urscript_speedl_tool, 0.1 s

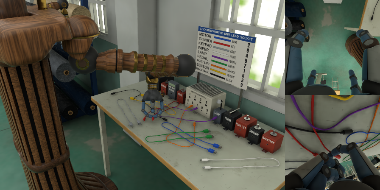R 50 813 1284, 0 90 -44, 2 -44 -90, 0, tips 0 33 124, 9 -1 164, 0 -29 67, -8 -1 164. L -582 478 1860, 0 100 0, 99 0 -14, 195, tips 0 110 179, 110 0 179, 0 -110 179, -110 0 179. Base. Camera 1640, -1 45 89, 100 2 0

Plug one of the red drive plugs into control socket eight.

speedl(in_tool([0.002, 0.056, -0.099, -0.33, 0.03, 0.02]), a=5) # right
rq_move(255) # right
set_thumb([0.000, 0.000, 0.000]) # right
set_index([0.000, 0.000, 0.000]) # right
set_middle([0.000, 0.000, 0.000]) # right
set_ring([0.000, 0.000, 0.000]) # right
speedl(in_tool([0.000, 0.000, 0.000, 0.00, 0.00, 0.00]), a=5) # left
rq_move(0) # left
set_thumb([0.000, 0.000, 0.000]) # left
set_index([0.000, 0.000, 0.000]) # left
set_middle([0.000, 0.000, 0.000]) # left
set_ring([0.000, 0.000, 0.000]) # left
set_base([0.000, 0.000, 0.00])
